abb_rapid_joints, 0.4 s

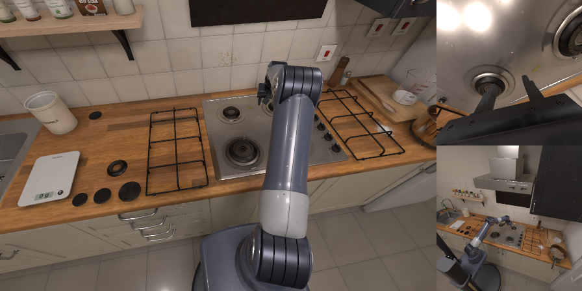R joints 19 61 47 0 53 -2, 708 -223 65, 30 -10 -95, 30 95 0, 56. Torso joints 566. Base. Head -10 52. Camera 16 140 675, 61 -11 -79, -17 -99 0
MoveAbsJ [19.1,61.3,47.2,0.3,53.2,-1.6], vmax, fine, tool0;
g_MoveTo 56.4;
Set_torso [566.3];
Set_base [0.0,0.0,0.0];
Set_head [-9.9,51.9];

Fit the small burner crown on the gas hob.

MoveAbsJ [10.6,52.4,61.7,1.0,50.6,-3.8], vmax, fine, tool0;
g_MoveTo 2.9;
